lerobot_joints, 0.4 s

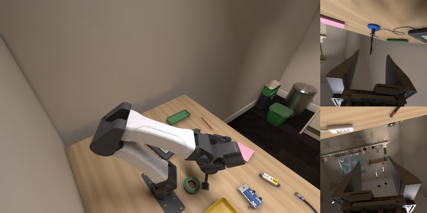R joints -2 -48 155 3 85 -1, 350 -295 142, 94 6 -34, -6 100 1, 75. L joints 38 -38 151 38 151 56, 278 295 93, 72 54 -43, -59 81 3, 75. Camera -111 69 655, 44 63 -64, 82 -58 0
{"right_j1.pos": -1.7, "right_j2.pos": -48.0, "right_j3.pos": 155.0, "right_j4.pos": 3.2, "right_j5.pos": 85.2, "right_j6.pos": -1.0, "right_grip.pos": 100, "left_j1.pos": 37.9, "left_j2.pos": -38.3, "left_j3.pos": 151.5, "left_j4.pos": 37.9, "left_j5.pos": 150.6, "left_j6.pos": 55.7, "left_grip.pos": 99}

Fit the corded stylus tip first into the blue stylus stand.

{"right_j1.pos": -1.7, "right_j2.pos": -48.0, "right_j3.pos": 155.0, "right_j4.pos": 3.2, "right_j5.pos": 85.2, "right_j6.pos": -1.0, "right_grip.pos": 100, "left_j1.pos": 38.3, "left_j2.pos": -38.3, "left_j3.pos": 151.2, "left_j4.pos": 38.9, "left_j5.pos": 150.9, "left_j6.pos": 56.2, "left_grip.pos": 99}
